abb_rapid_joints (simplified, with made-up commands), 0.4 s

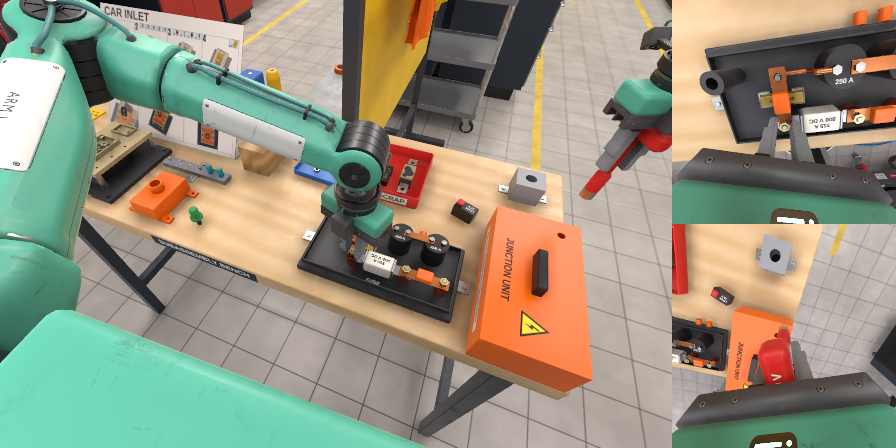R joints 113 42 -107 89 -73 89 -157, 642 -256 215, 0 -1 -100, 37 -93 0, 21. L joints 101 34 -110 120 91 -74 -117, 466 106 58, 0 1 -100, -37 -93 -1, 18. Torso joints 655. Base. Camera 129 24 541, 60 21 -77, 32 -95 0
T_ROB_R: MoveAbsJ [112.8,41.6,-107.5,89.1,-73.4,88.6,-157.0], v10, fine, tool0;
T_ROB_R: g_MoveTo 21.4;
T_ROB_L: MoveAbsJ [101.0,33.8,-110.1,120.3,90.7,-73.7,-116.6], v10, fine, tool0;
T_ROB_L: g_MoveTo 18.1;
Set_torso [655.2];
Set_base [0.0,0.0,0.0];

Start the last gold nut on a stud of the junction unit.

T_ROB_R: MoveAbsJ [112.9,41.7,-107.5,89.2,-73.4,88.6,-157.0], v10, fine, tool0;
T_ROB_R: g_MoveTo 0.0;
T_ROB_L: MoveAbsJ [102.9,34.3,-108.4,120.4,93.5,-75.6,-116.0], v60, fine, tool0;
